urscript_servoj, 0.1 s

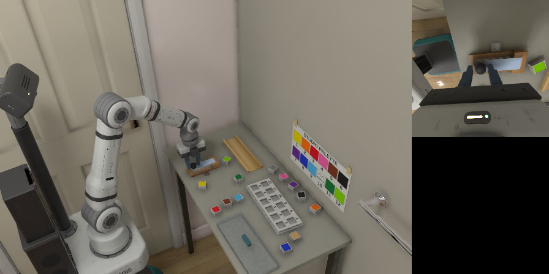R joints -14 16 117 0 47 -70, 490 111 846, 0 0 -100, 100 -9 0, 35. Torso joints 346. Base. Camera -29 -1069 2022, 35 70 -63, 87 -50 -7
servoj([-0.2524, 0.2741, 2.0374, -0.0002, 0.8276, -1.2285])
rq_move(174)
set_torso([0.346])
set_base([0.000, 0.000, 0.0000])

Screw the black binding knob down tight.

servoj([-0.2517, 0.2756, 2.0364, 0.0011, 0.8277, -1.7186])
